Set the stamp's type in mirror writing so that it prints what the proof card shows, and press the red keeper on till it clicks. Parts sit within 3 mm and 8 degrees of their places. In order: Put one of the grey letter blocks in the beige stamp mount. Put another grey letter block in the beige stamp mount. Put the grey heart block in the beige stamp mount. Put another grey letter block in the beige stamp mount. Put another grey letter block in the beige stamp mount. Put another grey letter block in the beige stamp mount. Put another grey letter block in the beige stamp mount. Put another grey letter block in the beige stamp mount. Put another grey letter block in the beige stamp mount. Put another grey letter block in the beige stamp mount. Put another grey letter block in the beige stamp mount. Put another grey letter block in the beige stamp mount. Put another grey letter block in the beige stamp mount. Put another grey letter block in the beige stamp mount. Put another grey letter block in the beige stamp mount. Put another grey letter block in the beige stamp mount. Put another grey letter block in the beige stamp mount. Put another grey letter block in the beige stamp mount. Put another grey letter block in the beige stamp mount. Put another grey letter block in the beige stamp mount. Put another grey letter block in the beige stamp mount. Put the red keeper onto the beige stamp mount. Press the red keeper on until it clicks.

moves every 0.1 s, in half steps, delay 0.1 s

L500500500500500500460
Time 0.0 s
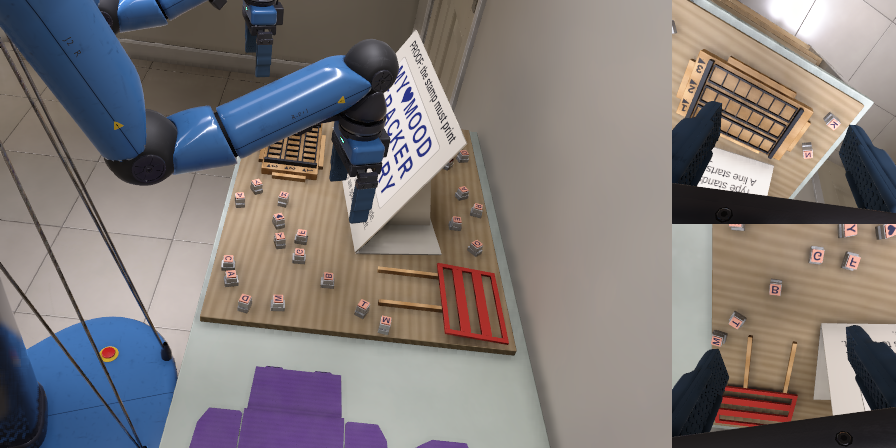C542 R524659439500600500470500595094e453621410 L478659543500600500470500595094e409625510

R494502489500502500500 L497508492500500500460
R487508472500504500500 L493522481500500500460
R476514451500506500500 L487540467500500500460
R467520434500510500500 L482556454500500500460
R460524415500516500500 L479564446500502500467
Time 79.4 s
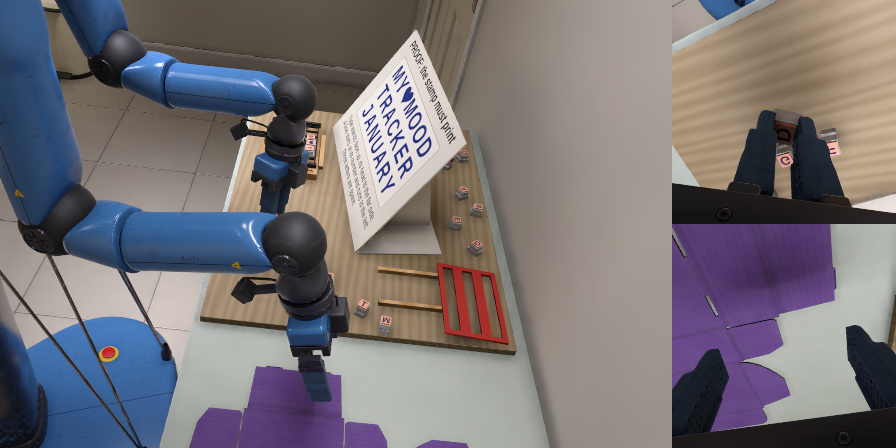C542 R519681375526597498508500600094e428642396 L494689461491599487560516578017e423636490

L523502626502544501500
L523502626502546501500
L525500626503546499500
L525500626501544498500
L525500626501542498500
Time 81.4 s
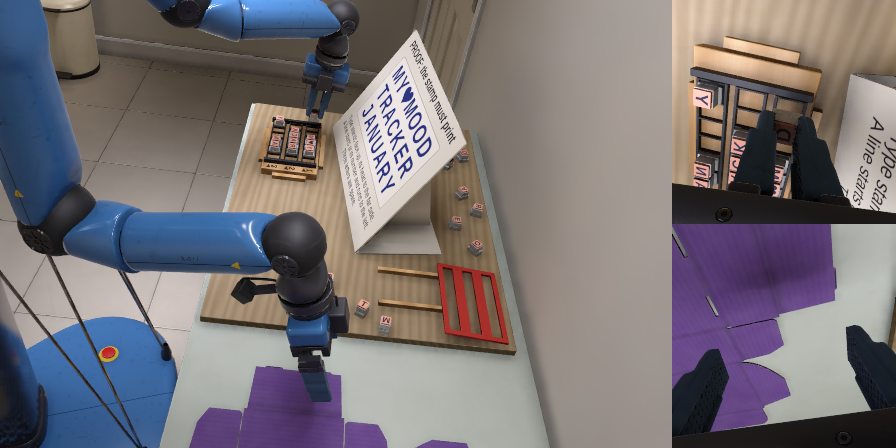C542 R518682375526597498508500600094e428642396 L511691551487599501599513496017e445621522

L499526497
L498522499
L500518500
L500514500
L500508500
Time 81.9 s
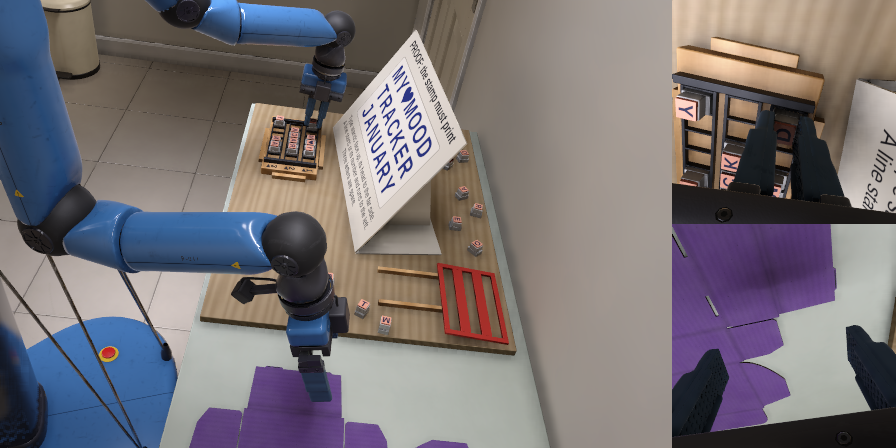C542 R518682375526597498508500600094e428642396 L511698551488599500599512496017e445621522

hold
hold
R496500518500496500500 L500500500500500500511
R489500537500492500500 L500496500
R484498554500490500500 L498482499500498500500
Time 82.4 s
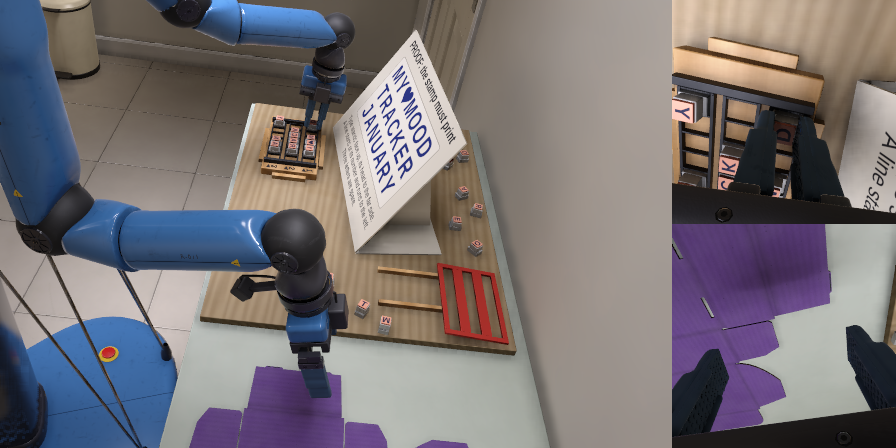C542 R518682377526597499506500600094e427642397 L511698551488599501599512496017e445620522

R479498563500486500500 L496464500498490499500
R481500555500488500500 L481452502496470498500
R487500542502492501500 L466446506495448497500
R493498523502496501500 L452456508492432494500
L443470509492424494500
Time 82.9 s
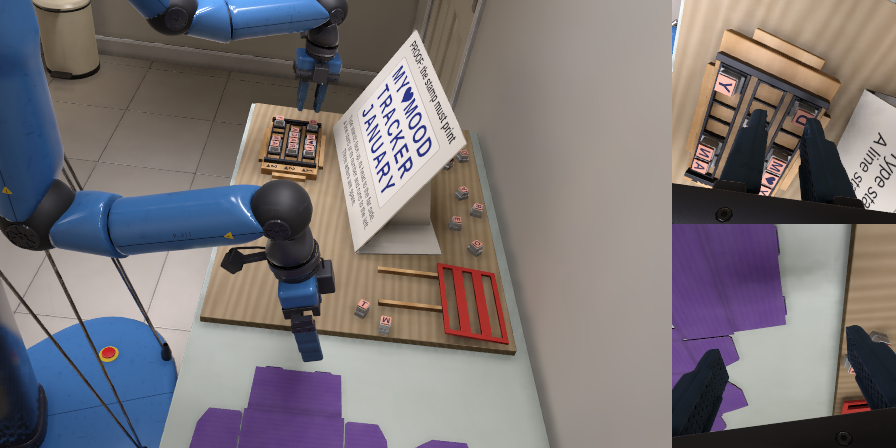C542 R514681391526597501496500600094e421643398 L506687552491599495596510525028e439625522

L439482509493422492500
L441490508495420491500
L441494508495420491500
R498500499 L443496509495420491500
L443498509498422490500
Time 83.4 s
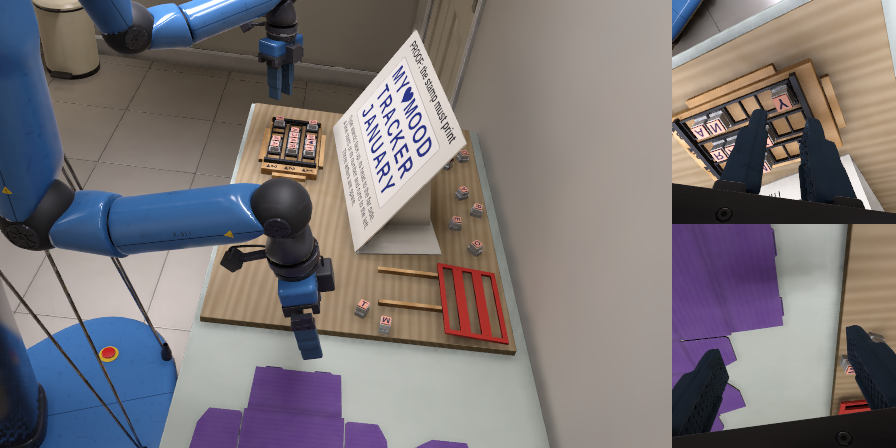C542 R514681391526597501496500600094e421643398 L489683554508599488554506584028e420635519

R500500500 L443498509502422490500
L443498509502422490500
L440498510502422490500
L434496509505422494500
L431496510505428494500
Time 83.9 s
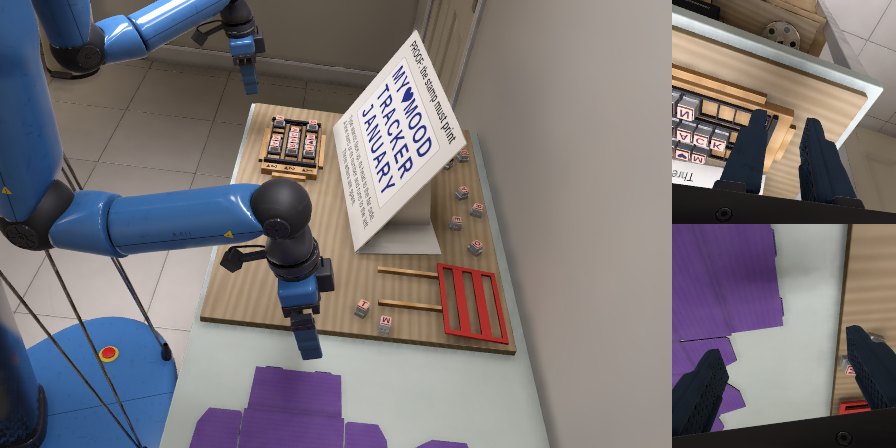C542 R513682391526597501496500600094e421643398 L473682557522598502482502598028e400642509

L440498510504444495500
L455498508504462497500
L476498504503482499500
hold
hold
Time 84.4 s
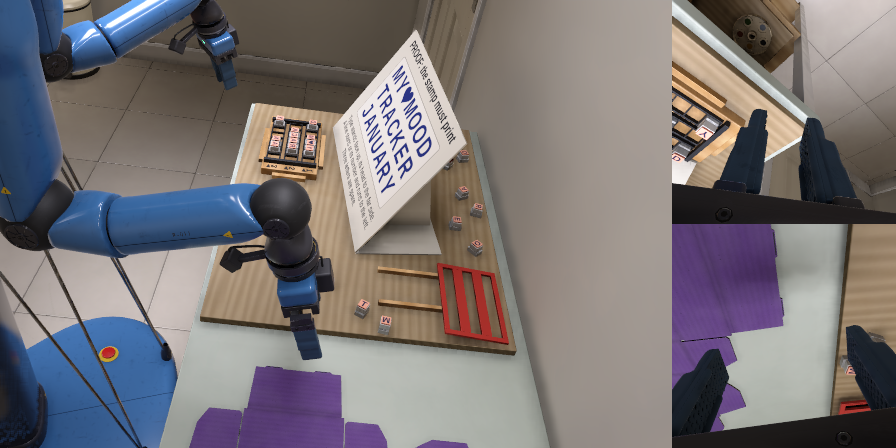C542 R513681391526597501496500600094e421643398 L461681558522597514446500584028e389643500

hold
hold
B500505501
B500513502
B499522504
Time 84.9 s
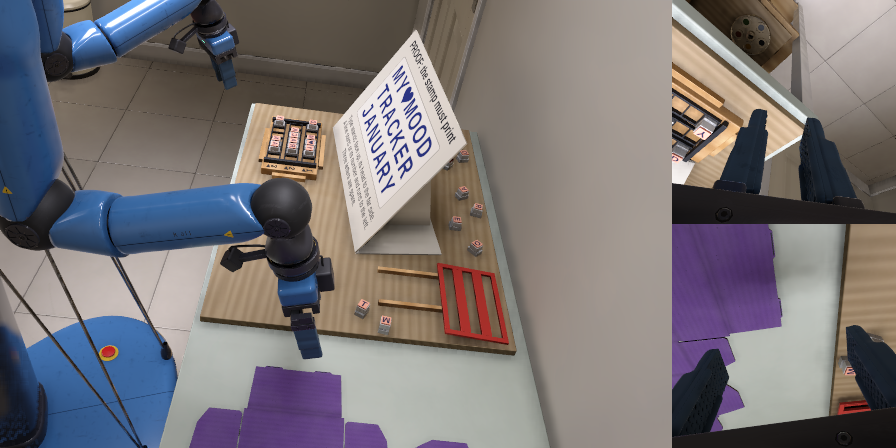C542 R513682392526597502496500600094e421643399 L460681559522597514446500584028e388643501

B499531506
B499539507
B499545507
B499549508
L500500500 B499552509
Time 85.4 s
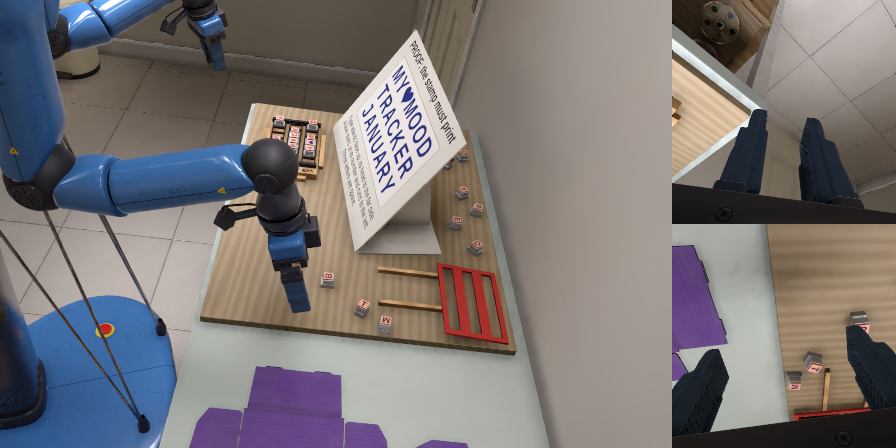C542 R508682415526597502493500600094e416643417 L451682581521597514444500583028e381643518

B499554510
B499554510
B498552509
B498549508
B499545508
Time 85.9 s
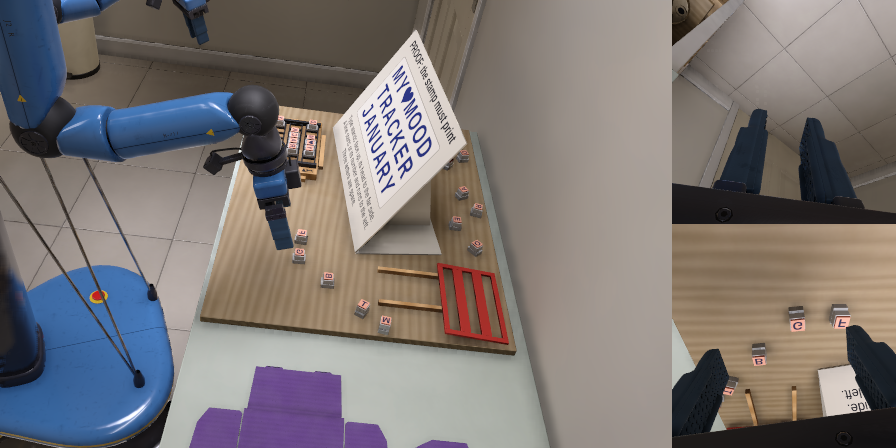C542 R499681448525597503490500599094e407643446 L436682611521597515441500581028e369643545

B500539507
B499532506
B499524504
B500515502
hold
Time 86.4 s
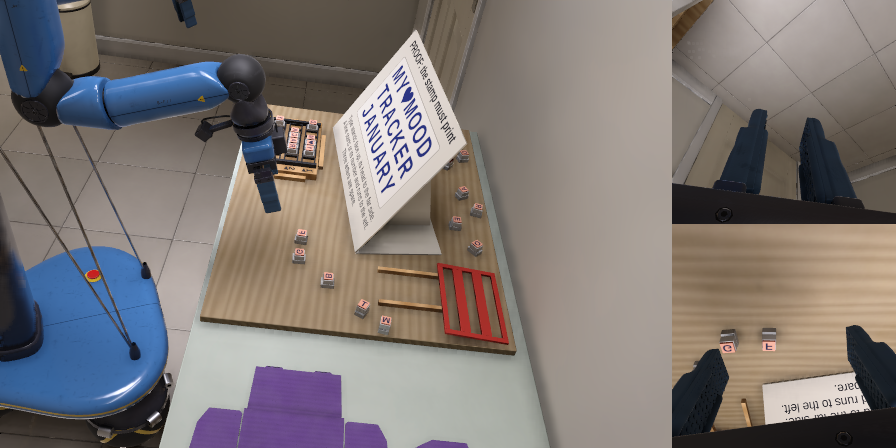C542 R492681468526597503488500599094e400643465 L426682630521597515439500580028e359643564

B500502499
B500504495
B501508491
B502512487
B502516483
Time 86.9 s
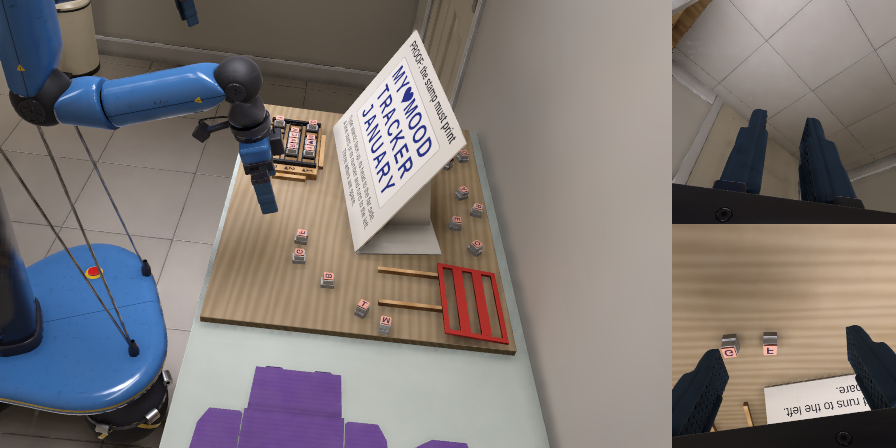C542 R491682467525597503489499599094e398643468 L428681630521597516441500581028e359643567

B502519479
B503522476
B503525472
B503527468
B504530465
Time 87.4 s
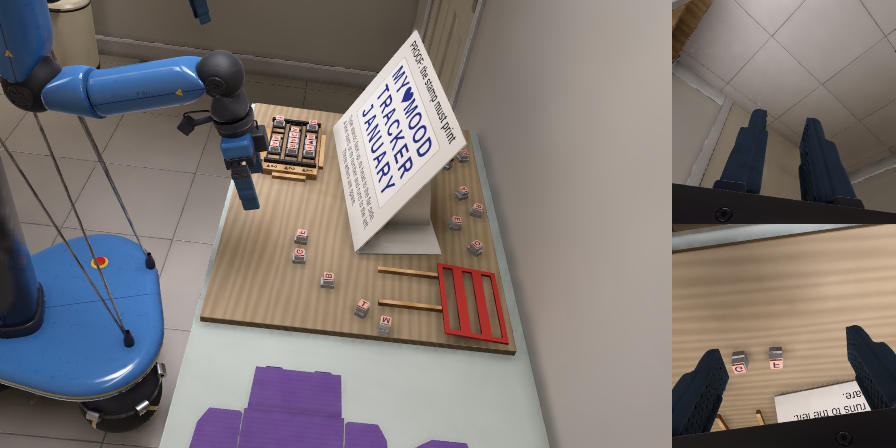C542 R484682467526597501499500600094e392643476 L436681636522597513449500586028e361643578

B505534462
B505537459
B506540455
B507542453
B507545450
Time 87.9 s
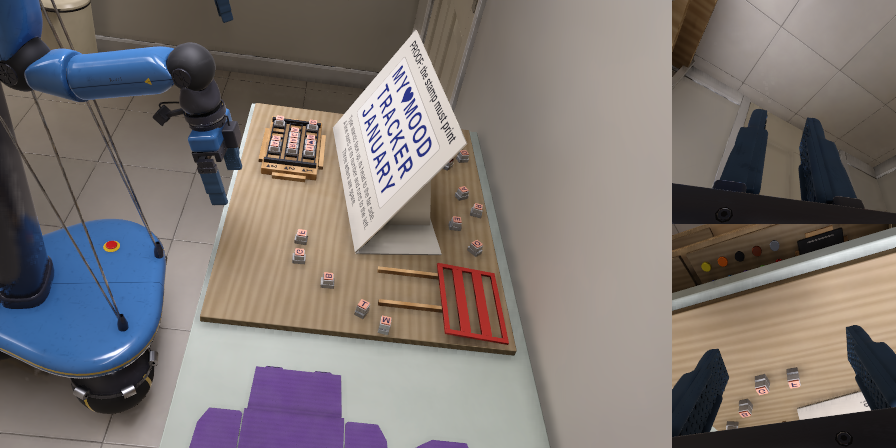C542 R471681469525597496515500599094e382643491 L451681642524597509463500593028e368643596

B507547447
B508549444
B508551442
B508554439
B509556437
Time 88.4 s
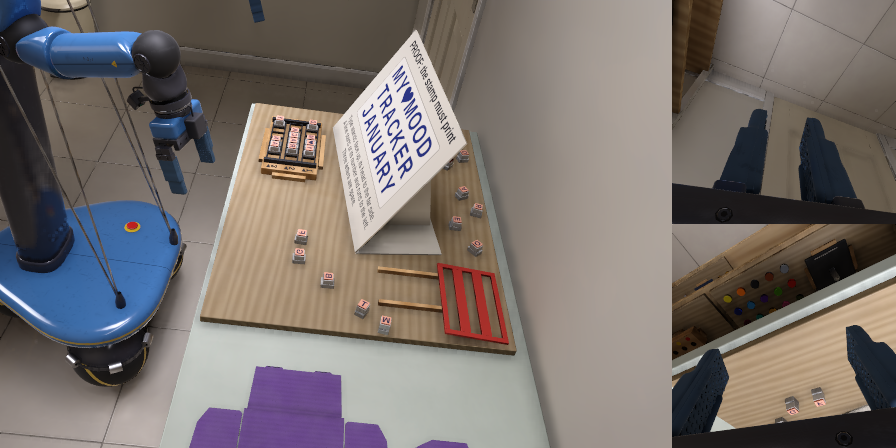C542 R455682473524597491536500593094e373643513 L472681647525597504484500599028e381643620

B510557435
B510559433
B510560431
B511562430
B511563429
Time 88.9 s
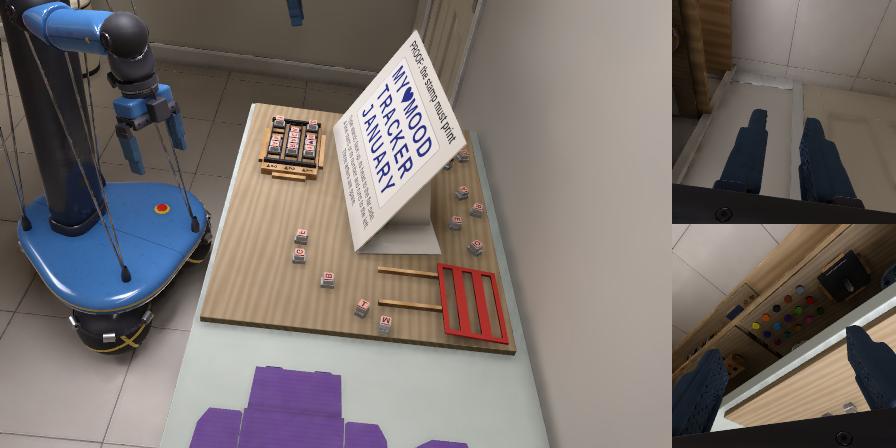C542 R438681483521597485558500581094e369643542 L499681647526597497510500600028e403643643

B511563428
B511564427
B511565426
B511565425
B512566425
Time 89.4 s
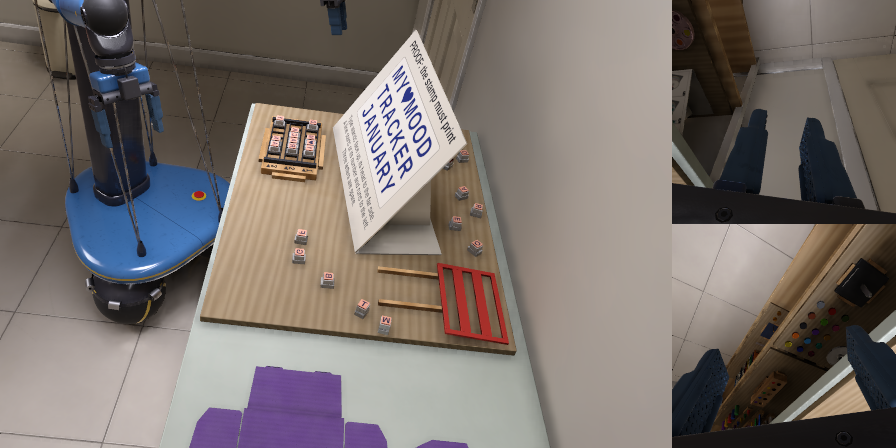C542 R422681499516597480579500561094e373643575 L527681639524597490537500593028e434643662

B512566426
B511566425
B511565425
B511566426
B511565427
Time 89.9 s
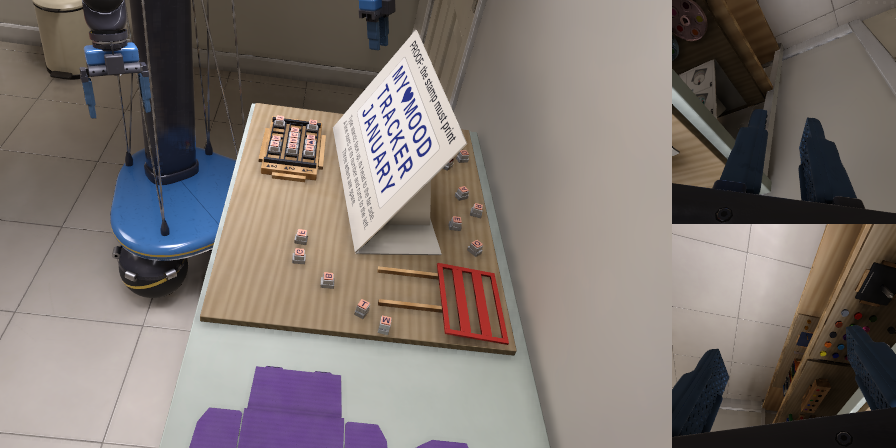C542 R412681519509597476593500536094e386643606 L553681623520597484562500578028e470643672

B511564427
B511563428
B511562430
B510560431
B510559432
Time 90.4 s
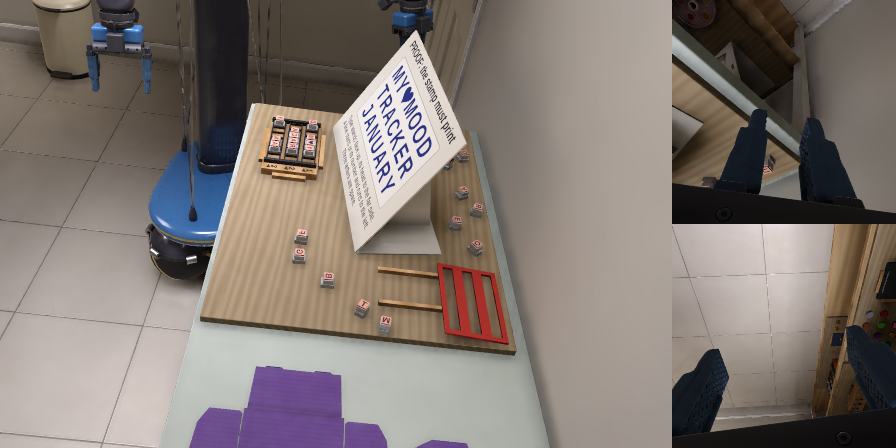C542 R408681540503597474600500509094e407643631 L572682601515597479582500558028e506643671

B510558435
B509557436
B508554438
B508552441
B508550444
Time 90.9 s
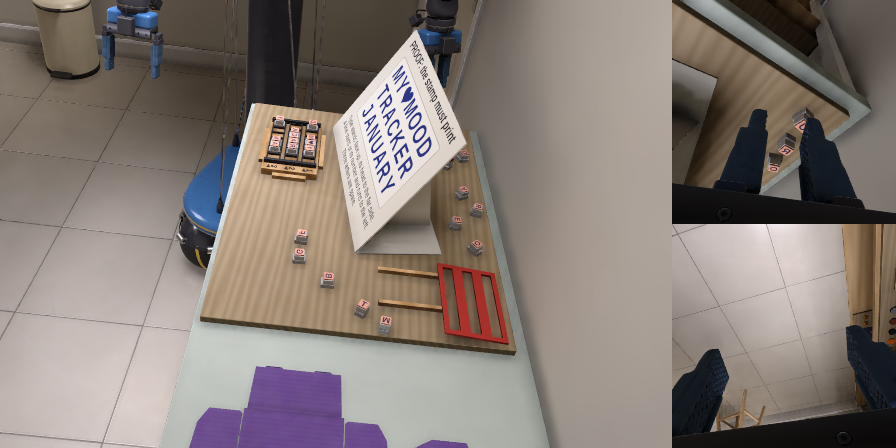C542 R409681560496597475599500484094e431643648 L583682578509597476593500536028e537643662

B508548446
B507545448
B506543451
B506541454
B506538457
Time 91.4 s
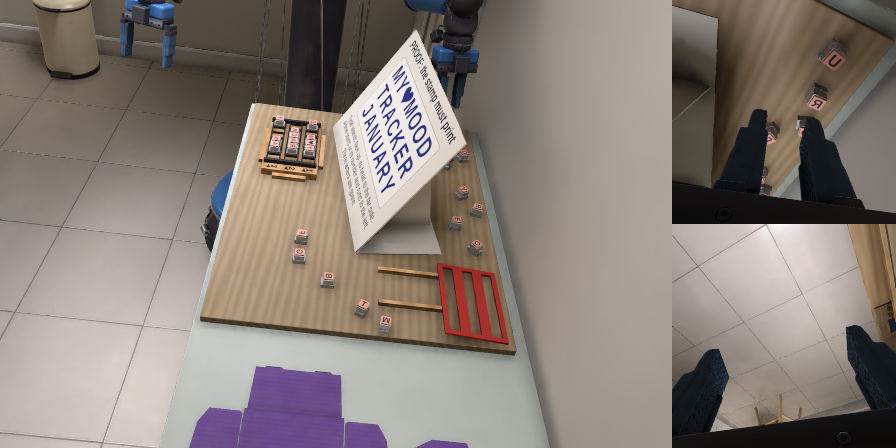C542 R413682574491597476594500465094e453643657 L587682558504597475599500516028e560643648

B505535461
B504532464
B504528467
B503525471
B503523475
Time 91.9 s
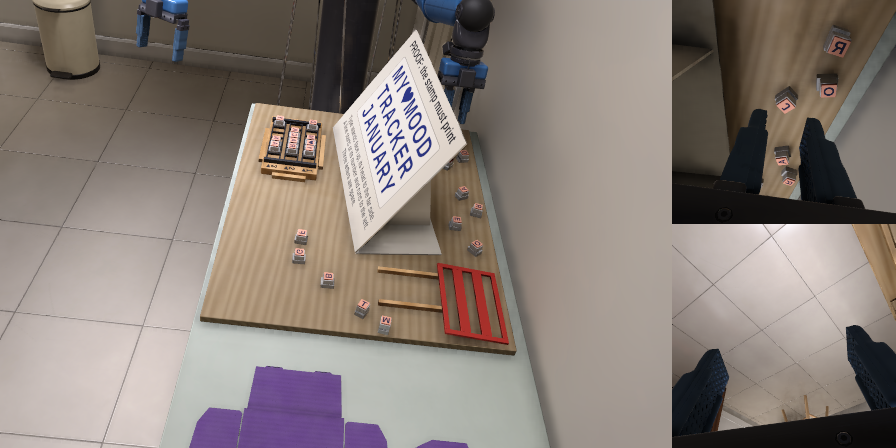C542 R418681584488597477588500452094e470643660 L588682543500597474600500502028e574643636

B502520478
B502516482
B501513486
B501510489
B501506493
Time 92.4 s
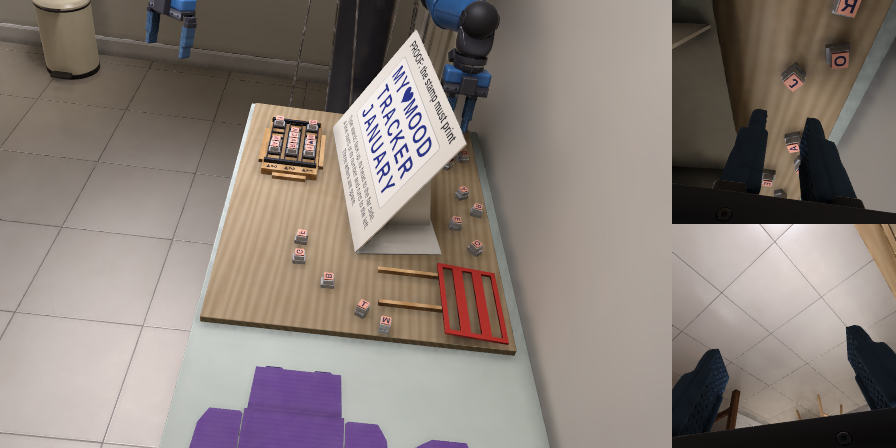C542 R421681589486597478584500445094e480643661 L588682535499597474600500495028e581643628

hold
hold
hold
hold
hold
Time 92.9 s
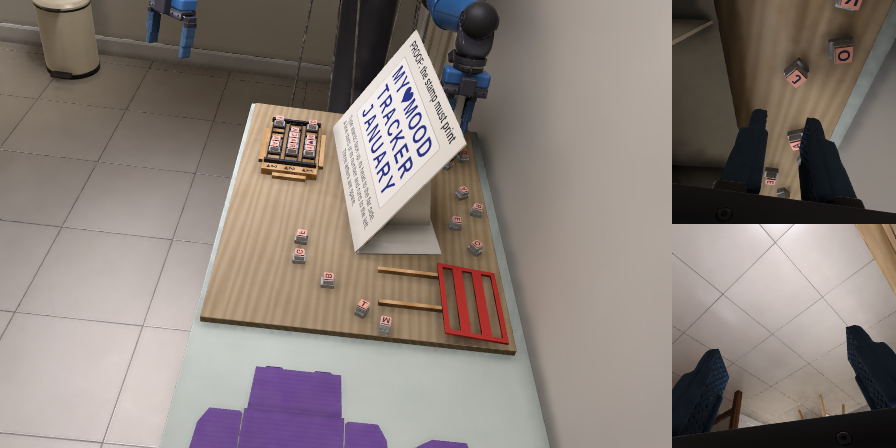C542 R421682590486597479583500445094e481643661 L587681534498597474600500494028e582643627

L516500507504496499500
L532502516508490500500
L546508526515480501500
L553520531522472500500
L543542522525468501500
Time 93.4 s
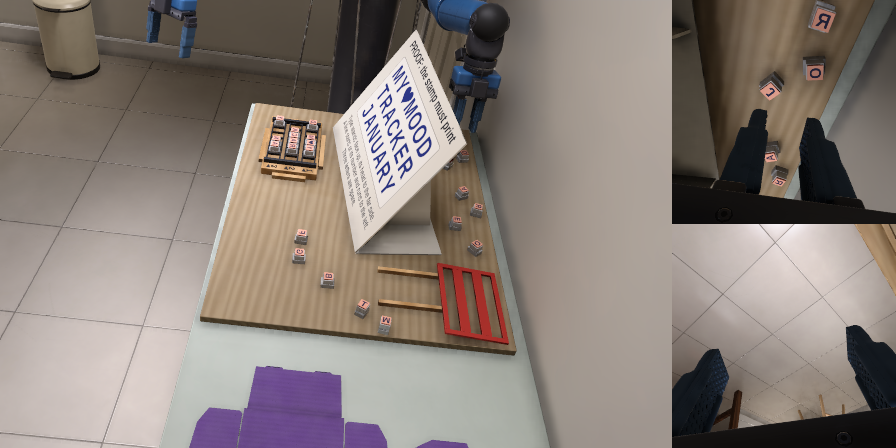C542 R421682590486597479583500445094e481643661 L595683539500599483600501505028e582643627

L527560513525470503500
L514556508519478503500
L505540503511486502500
L500522500
L500504500500498500500
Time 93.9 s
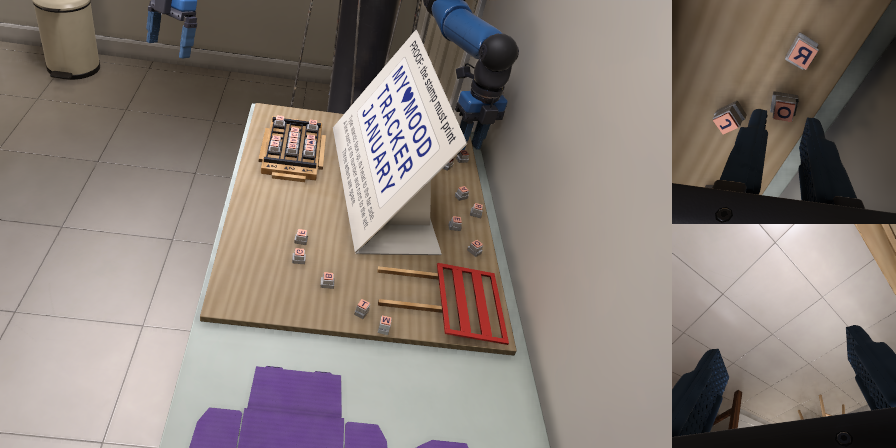C542 R421682589486597479583500445094e481643661 L600696541500600500596500526028e584642620

hold
hold
L500520500
L500538500502502500500
L500534500
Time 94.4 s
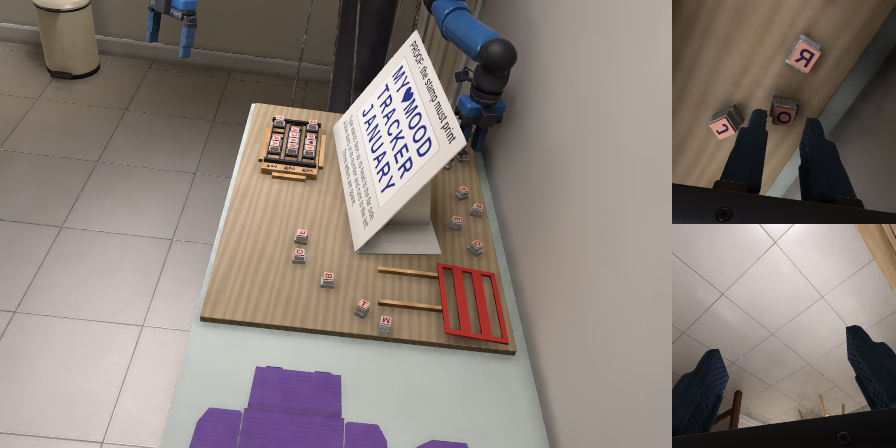C542 R421682590486597479583500445094e481643661 L600699542500600500596500527028e584642620

L500520500500500500472
hold
L500502502
hold
L500500500
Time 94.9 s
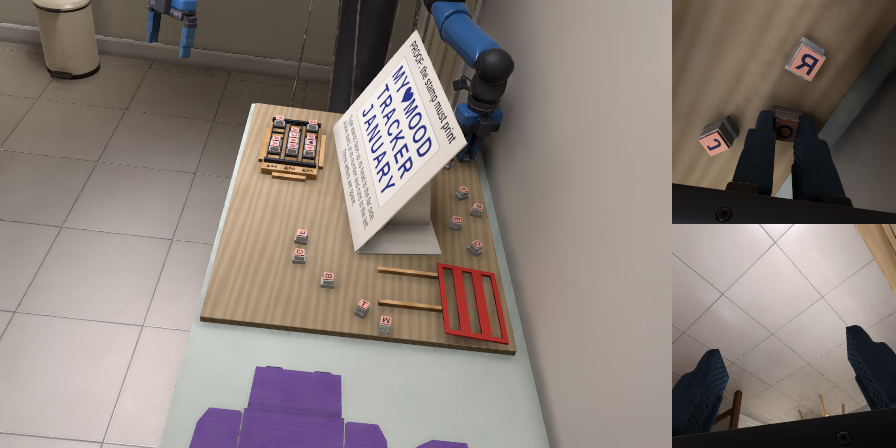C542 R421682590486597479583500445094e481643661 L600703542500600500596500526017e584642620

hold
L500496500
L500480500
L496462503
L485446517500498498500
L472440536501498494500
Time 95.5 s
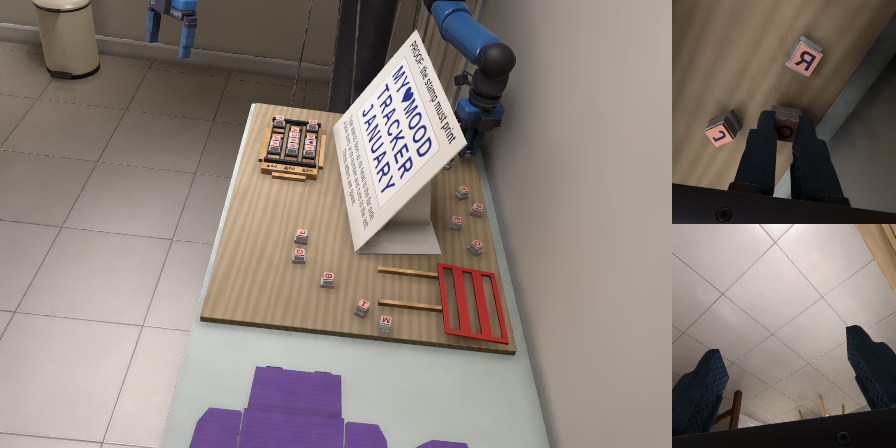C542 R421682589486597479583500445094e481643661 L600699542500600500596500526017e584642620

L450456560504496489500
L430474583506492489500
L424486594505492493500
L423492598504492499500
L421498597502490510500
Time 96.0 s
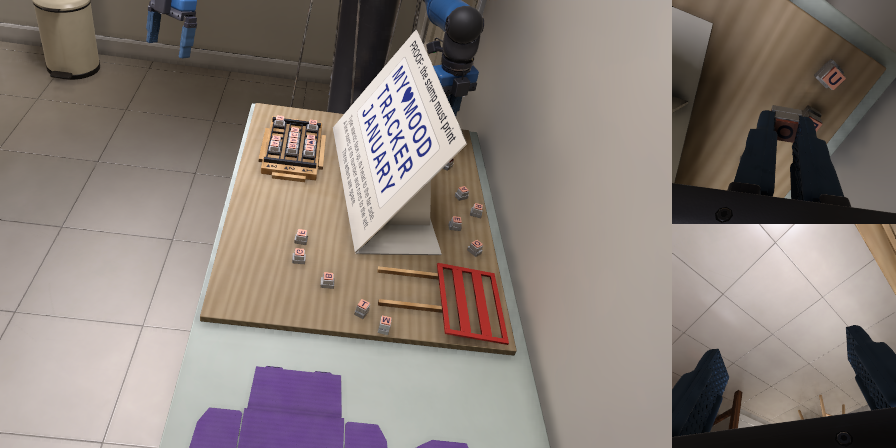C542 R421682590486597479583500445094e481643661 L585689559508600503595491531017e583642637

L415500588499490516500
L401500570497492515500
L389502548494494513500
L381504525494500511500
L377504505496508509500
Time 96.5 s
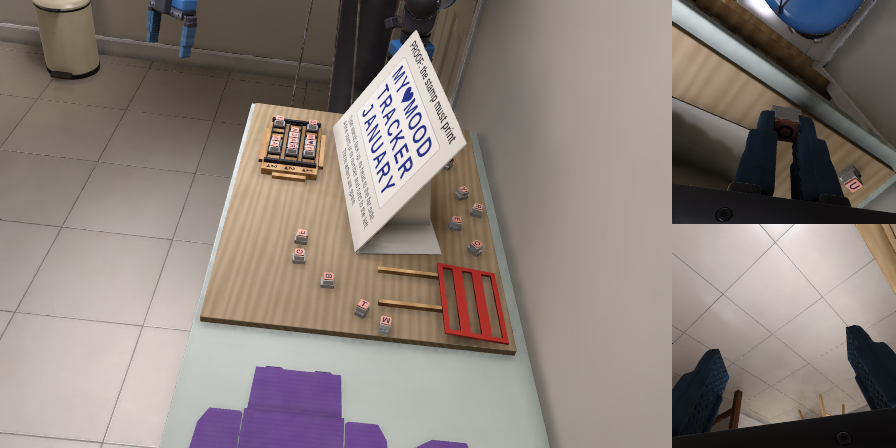C542 R421681590486597479583500445094e481643661 L560688580499600500592501539017e595638652

L376502489497514507500
L378502479499520504500
L383502461500526502500
L393500441502528498500
L417500416501528496500
